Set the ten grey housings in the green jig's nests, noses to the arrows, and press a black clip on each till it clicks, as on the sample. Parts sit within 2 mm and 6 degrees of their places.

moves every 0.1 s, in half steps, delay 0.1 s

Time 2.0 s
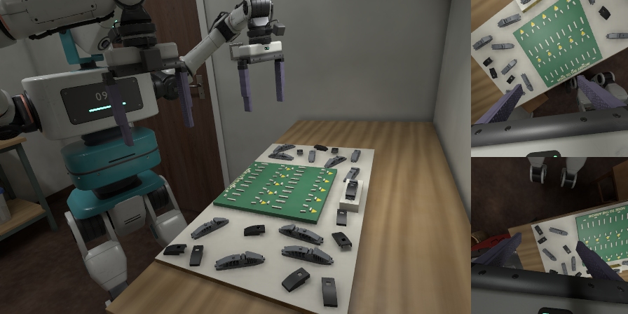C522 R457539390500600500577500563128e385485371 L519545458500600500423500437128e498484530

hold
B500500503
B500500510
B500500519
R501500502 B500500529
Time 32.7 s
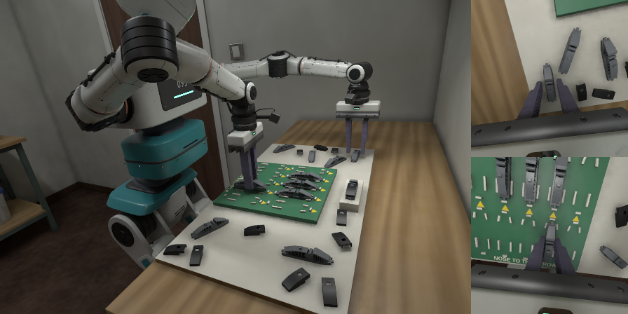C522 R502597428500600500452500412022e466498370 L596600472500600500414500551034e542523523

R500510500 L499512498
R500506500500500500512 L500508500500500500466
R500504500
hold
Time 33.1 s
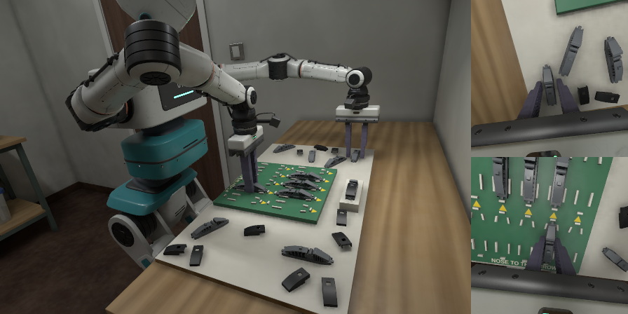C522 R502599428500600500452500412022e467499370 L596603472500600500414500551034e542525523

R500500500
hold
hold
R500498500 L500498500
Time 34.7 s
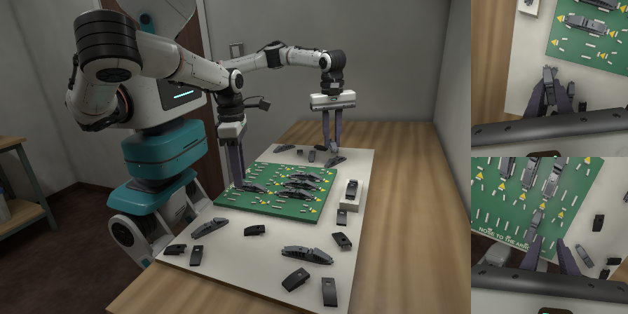C522 R494587418500600500479500402034e454495360 L572587463501600500401501510022e541514531

R464502450498460501500 L379500457500438503500e498482486
R462502451498460501500 L379500457500436503500e497478473
R462500451500460500500e440510468 L381502456500436503500e497484463
R463500452500460500500e437512471 L381502456500438503500e497484452
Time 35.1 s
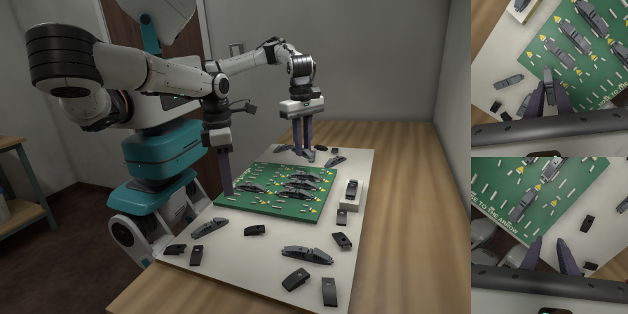C522 R485587406500600500513500401034e442498351 L543587453500600500409501458022e540510528

R463506452498460501500e439518474 L382504457498438501500e496482445
R463514452498460501500e442522477 L386510459498440501500e493486437
R470520460500466500500 L402516464500448503500
R477524467500474500500 L422520472500458503500
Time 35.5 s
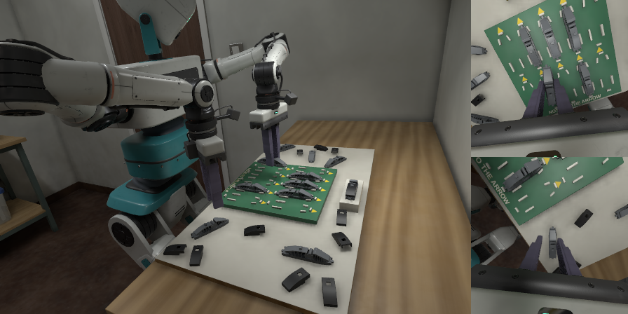C522 R477589396501600500542500409034e427502344 L518588444501600500437501422022e539506516

R484522479498482501500 L449518481498472501500
R491516489498490501500 L472514490498486501500
R497510497 L489508496498494501500
hold
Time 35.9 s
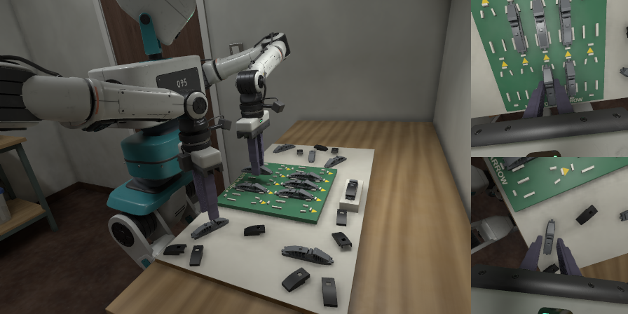C522 R474593392500600500553500415034e421506342 L508592440500600500452500412022e538506507

hold
hold
R500512500 L502510499
R500524500 L502520499
R500530500 L500526500
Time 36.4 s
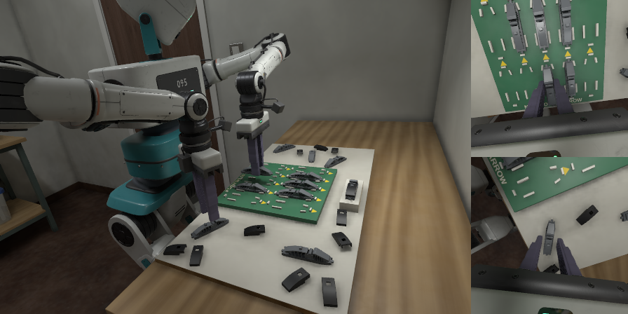C522 R474595392500600500552500415034e422507342 L508593440500600499452499412022e538507507

R500530500 L500524500
R500526500 L500518500
R500520500 L500514500
R500512500 L500510500
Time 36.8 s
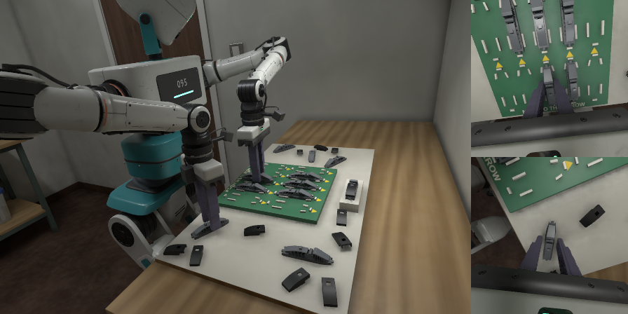C522 R474601392500600500553500415034e424510341 L508598440500600500452500412022e538510506

R500508500500500500466 L500506500500500500512
hold
L500502500
hold
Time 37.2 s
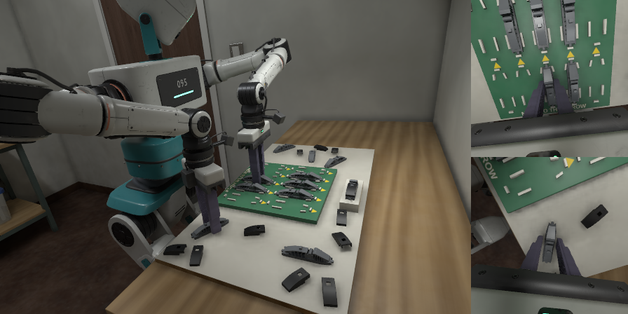C522 R474603392500600500553500415023e424510341 L508599440500600500452500412022e538511506

hold
hold
R500498500 L500498500
R500490500 L500490500
R500480500 L500478500
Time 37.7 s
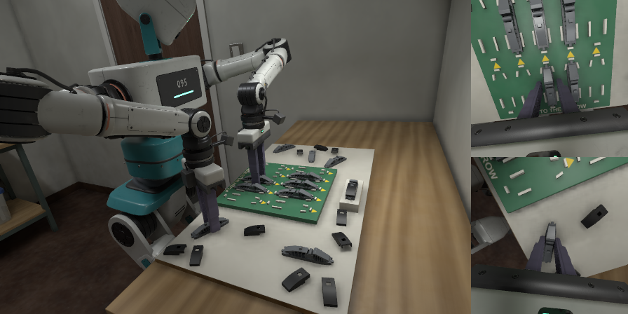C522 R474603392500600500552500415022e424510341 L508600440500600500452500412034e538511506

R500466500 L500466500e495476504
R500456500e490476504 L501458502500502500500
R507452502500504500500 L508460506500506500500
R518456503500510500500 L519470515500514500500
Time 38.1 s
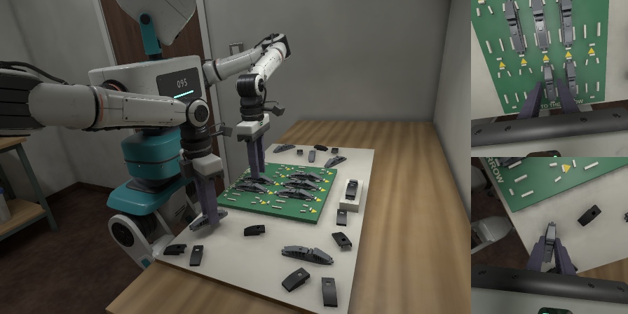C522 R474596392500600500552500415022e422507342 L508593440500600499452499412034e538507507

R538466507501522502500 L538480531500528500500
R556476509500532503500 L555486545500542500500
R570486513498540501500 L572492557502554499500
R576494513499546498500 L580498563502560499500
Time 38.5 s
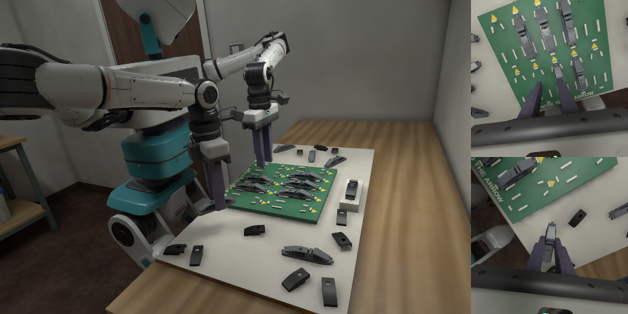C522 R482588393499600500538500408022e428503344 L516587446500600499435499424034e539506517

R580496512500548497500e563486529 L582500566502562499500
R581498514500548497500e563488532 L582500566502564499500e495512576
R581500514500548497500e562492534 L581500567502564499500e491510572
R579502513500546497500 L582500566500564500500e489510563
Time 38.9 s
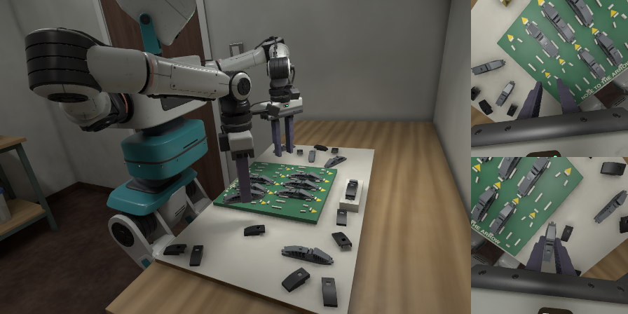C522 R499587396499600500503500400022e443500351 L534587461500600500408500462034e539509535

R577506512499546498500 L579508566502562499500
R576510513500544500500 L577514563502560499500
R566514511502538499500 L568520552502552499500
R553518509500532497500 L555524542502542499500
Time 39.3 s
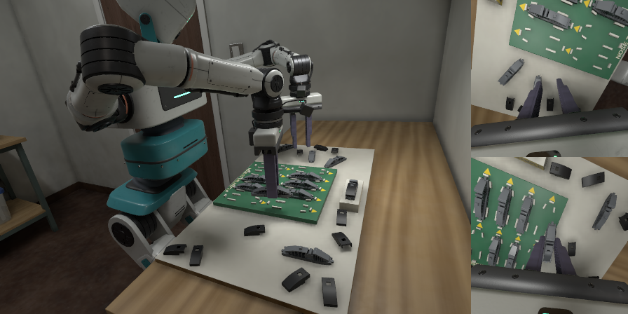C522 R516588399499600500468500405022e457500359 L551589475499600500400499508034e537513548

R534518505499520498500 L535522528502528499500
R518514503499510498500 L519516515500516497500
L508508506
hold
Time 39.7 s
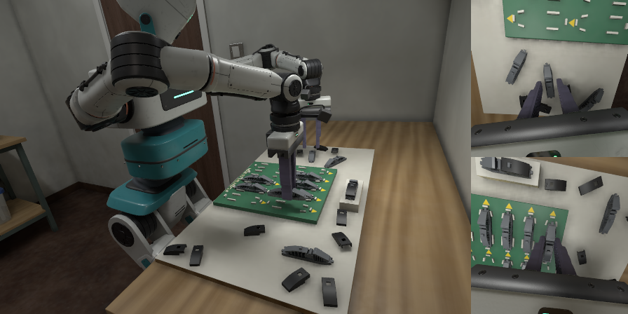C522 R524592400499600500453500412022e463503364 L560593482499600500404499529034e536516552

L500500500
hold
R500502500 L500502500
R500510500 L500512500
R502520499 L499524498
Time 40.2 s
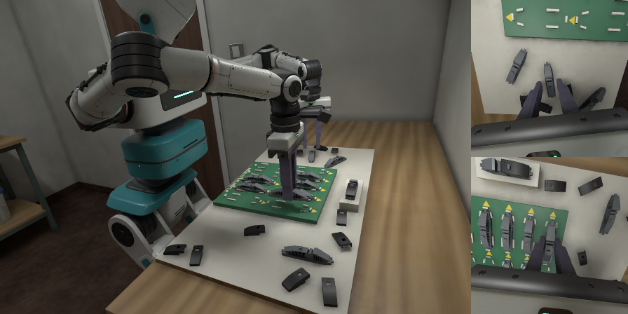C522 R525592400500600500453500412022e463503363 L560593482500600500405500531034e536516552

R502524499 L500530497
R500524500 L502530499
R498520501 L500526500
R500516500 L500520500
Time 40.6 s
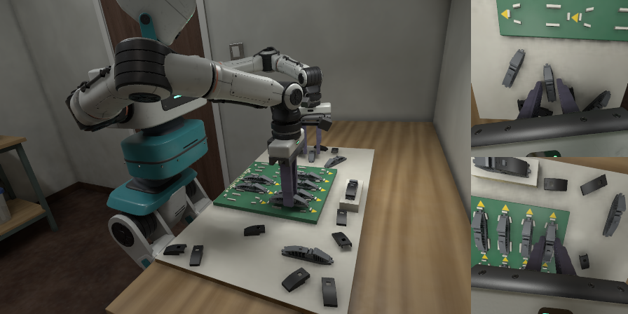C522 R525597400500600500453500412022e464505364 L560600482500600500405500531034e537519552

R500510500 L500514500e500498500
R500506500500502500512 L500508500498500501466
L500502500
R500502500 L500502500500500500500
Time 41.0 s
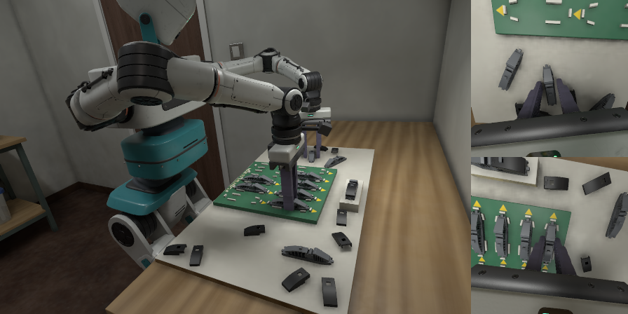C522 R525599400500600500452500412022e464507364 L560603482500600500405500531034e537519551

hold
hold
hold
R500498500 L500498500
R500490500 L500490500
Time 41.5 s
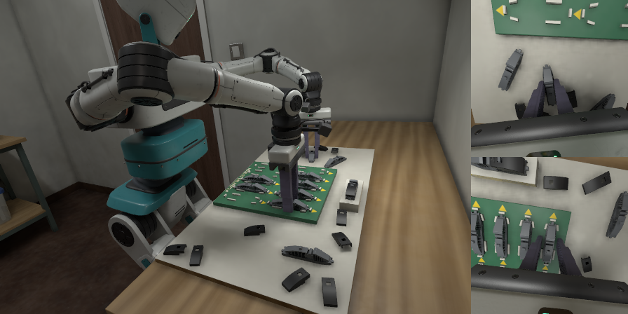C522 R525600400500600500452500412034e464507364 L560603482500600500405500531022e537519551

R500478500 L500480500
R500466500 L500466500
R499458498 L498454501
R499460493 L492452497500494500500
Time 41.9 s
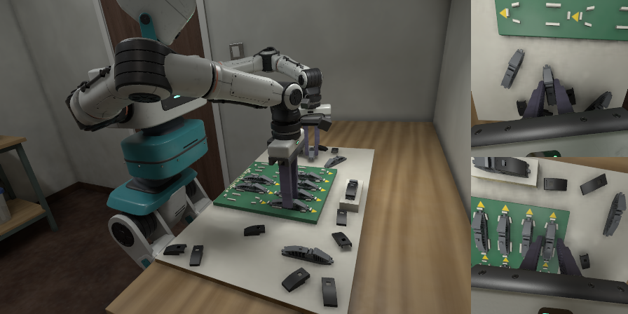C522 R525595400500600500452500412034e463505363 L560599482500600500405500531022e536518552

R500470484 L481456487501484502500
R502480463 L459464472501466502500
R501486443501498502500 L440474459500448500500e504474478
R500492431 L427484450500434500500
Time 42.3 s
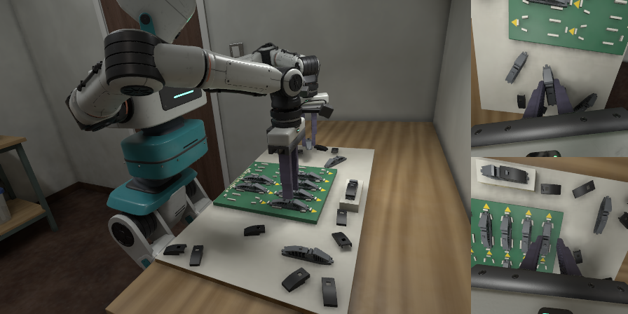C522 R525588396500600500452500412034e461502362 L556589479500600500401500517022e536514551

R502498424 L416494444500426503500
R502500421e478504482 L412500442500424503500
R502502421 L413500443498424501500
R501506422 L414504445500424500500
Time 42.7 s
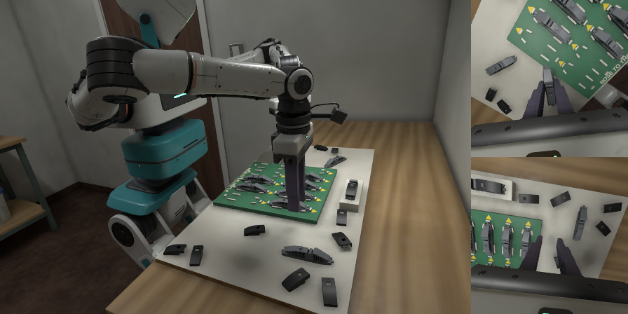C522 R525587380499600501453500412034e456504357 L538587467500600500406500465022e538510541

R500514425499498498500 L417510445498426501500e504484429
R501520435 L428516452498436501500
R500524449 L444518464500450503500
R502522466 L463518476500466503500
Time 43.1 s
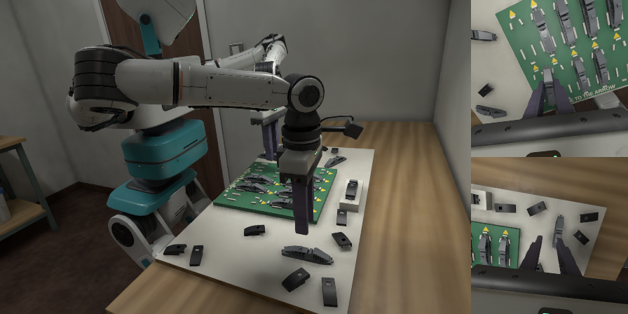C522 R525590364500600501454501411034e452507354 L520589455501600500438501422022e540507526

R501518480 L480514486498480501500
L492506494
hold
hold
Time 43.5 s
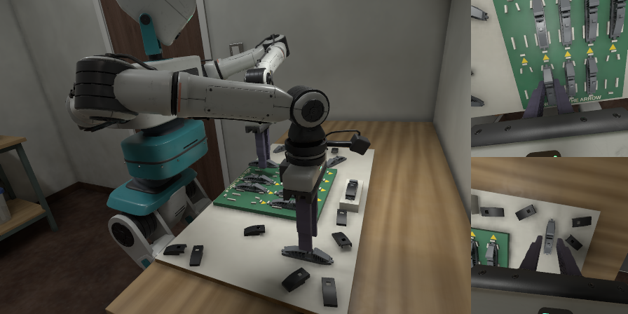C522 R526593359500600500454500411034e452510353 L515592452500600500452500412022e540508521

hold
R502512499500498500500 L500510500
R502526499 L500522500
R500532500 L500526500
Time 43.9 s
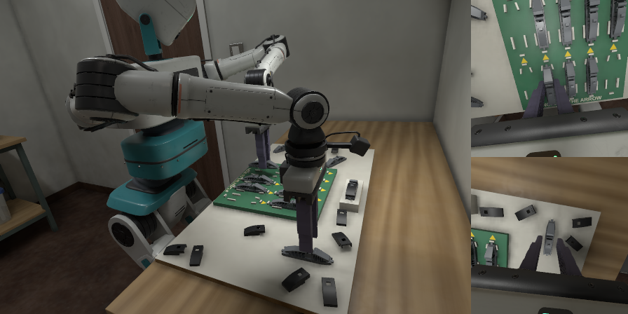C522 R526595359500600500454500411034e452510353 L515593452500600500452500412022e540508521

R500532500 L501524502
R500526500 L501520502
R500520500 L500514500
R500512500 L500510500
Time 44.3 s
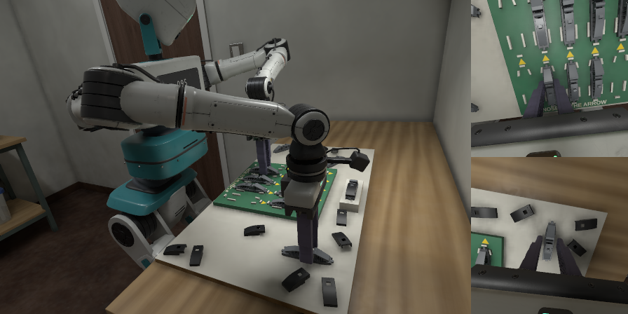C522 R526601358500600500454500411034e453513353 L515598452500600500452500412022e540511520

R500508500500500500466 L500506500500500500512
hold
hold
hold
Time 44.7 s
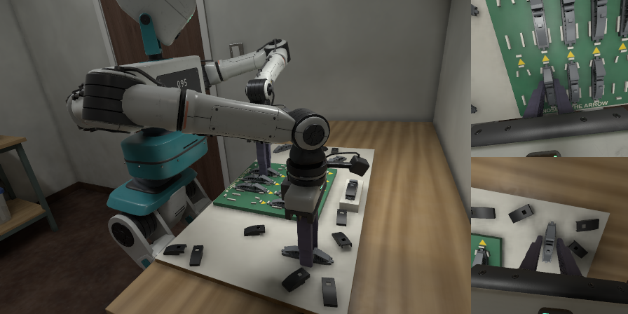C522 R526603358500600500454500411032e454514353 L515599452500600500452500412022e540512520

hold
hold
R500498500
R500490500 L500492500
R500480500 L500480500
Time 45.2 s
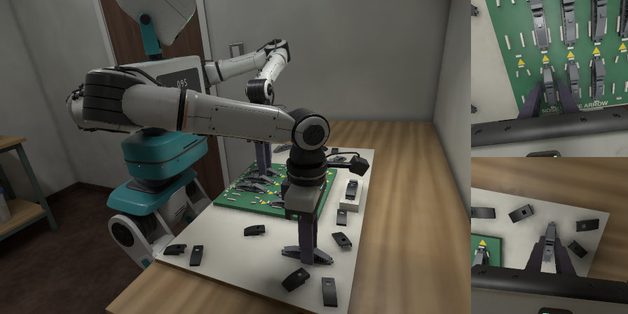C522 R526603358500600500454500411022e454514353 L515599452500600500452500412034e540512520

R501466502 L500464500e497474508
R500454503 L501456502500498500500
R494452511 L504462510500494500500
R486456523 L508472525500488500500
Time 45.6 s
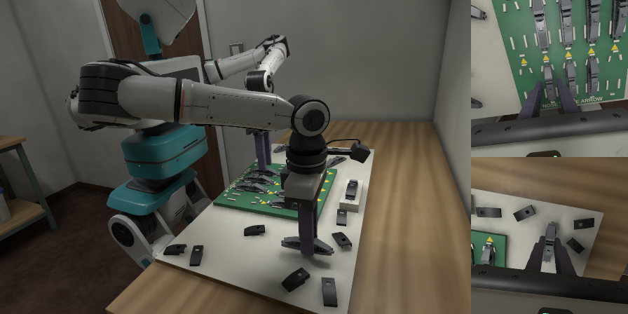C522 R526596359500600500454500411022e453511353 L515592452500600500452500412034e540507521

R474464549e483466499 L521480551500476500500
R461474577 L532486576500464500500
R450486597 L541492597500456500500
R444492606501502502500 L546496606501450502500e473504620
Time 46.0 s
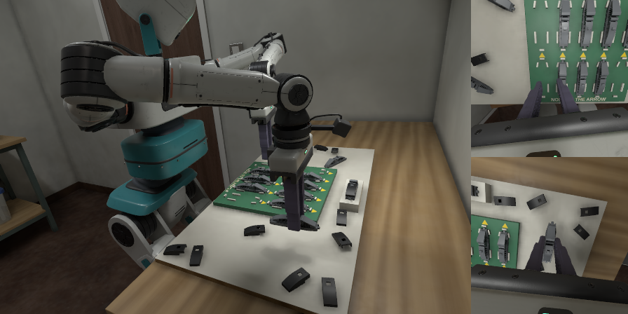C522 R520588369501600500454500411022e449504352 L519588463500600499469499405034e539506534

R442498610 L546498609501448502500
R442500610501502502500 L544500610502448499500
R442504610 L546508609503448500500
R445510607501502502500 L546514606503450500500
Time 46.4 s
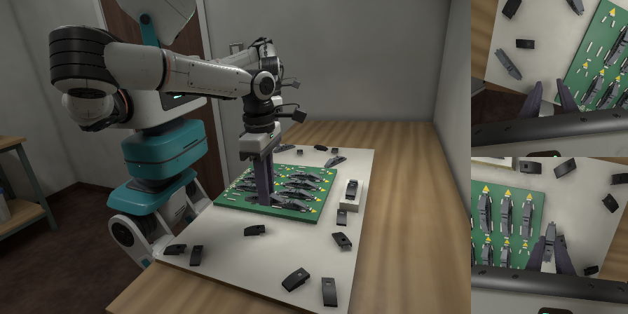C522 R508587393501600500453500412022e447499353 L529587486500600499507499400034e530509562

R453518592e531486526 L539520593503458500500
R463520573e530490525 L531526574503466500500
R476516548e522496518 L521524548502478499500
R486512526 L511518525502488499500
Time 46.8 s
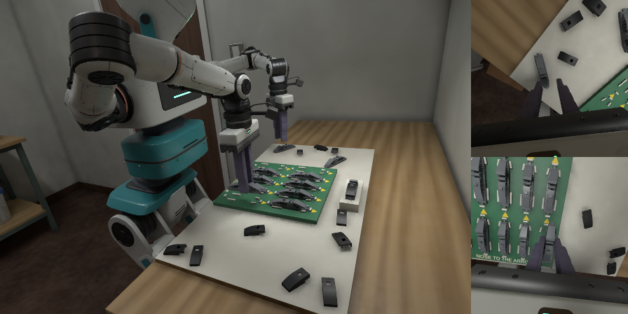C522 R498590411500600499452499412022e453496359 L537590505499600499536499407034e519517579

R494508511 L504508510
L503502503502498499500
R500500500
L500500500
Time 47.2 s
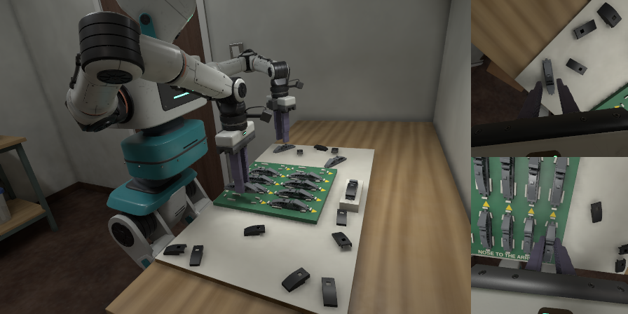C522 R495592416500600500452500412022e455496360 L539593510500600500544500410034e516519582

R500500500 L500502500
R500510500 L499512498
R500520500 L499524498
R502526499 L500530500
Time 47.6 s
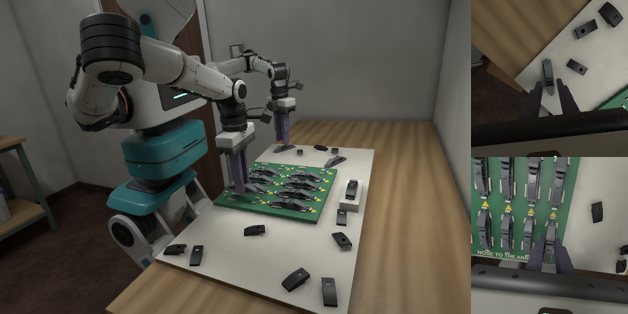C522 R495593416500600500452500412022e455496360 L539595510500600500544500410034e517519581

R500524500 L500530500
R500520500 L500526500
R500514500 L500520500
R500510500 L500512500
